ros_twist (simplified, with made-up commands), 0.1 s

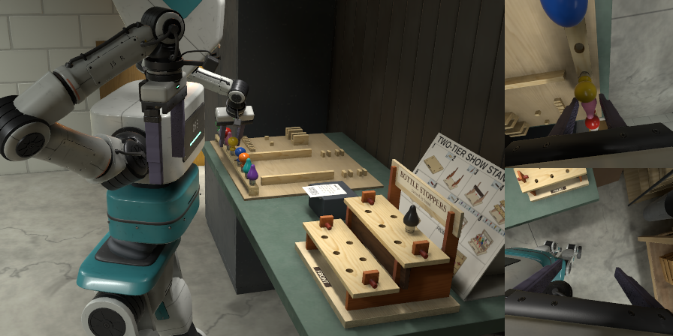R 179 -320 372, 0 0 -100, 0 -100 0, 128. L 97 669 68, -21 46 -86, -91 -41 0, 50. Base. Camera 504 -1326 786, -15 92 -37, 99 17 2

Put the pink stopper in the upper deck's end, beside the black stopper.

right_twist: {linear: {x: 0.000, y: 0.000, z: 0.000}, angular: {x: 0.00, y: 0.00, z: 0.00}}
right_gripper: {position: 0.128}
left_twist: {linear: {x: 0.000, y: 0.000, z: 0.000}, angular: {x: 0.00, y: 0.00, z: 0.00}}
left_gripper: {position: 0.014}
cmd_vel: {linear: {x: 0.000, y: 0.000}, angular: {z: 0.00}}
